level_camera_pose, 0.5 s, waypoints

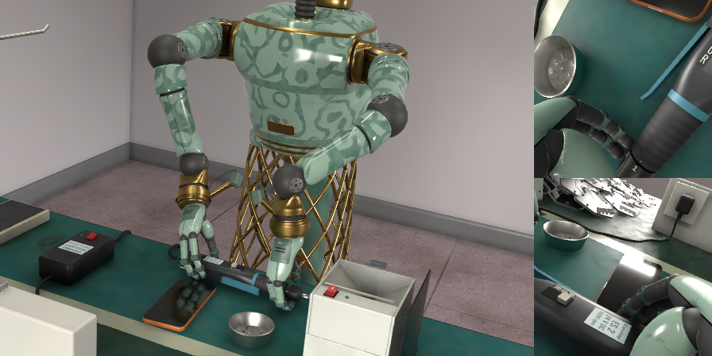R -53 606 1178, 42 88 -21, -39 -4 -92, 48, tips 13 9 104, 18 70 105, 3 69 105. L 95 602 1106, 38 82 43, 33 -56 76, 35, tips 13 -16 104, 18 -63 105, 4 -63 105. Camera 628, 3 34 94, 100 -9 0
R487652545542588479461496408048t500500500i500500500m500500500 L524650527538582543533444576035t500500500i500500500m500500500

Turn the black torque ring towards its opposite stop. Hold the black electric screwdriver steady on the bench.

R487652545542588479461496408031t500508500i500491500m500491500 L524651527538582543533444576020t500493500i500510500m500509500
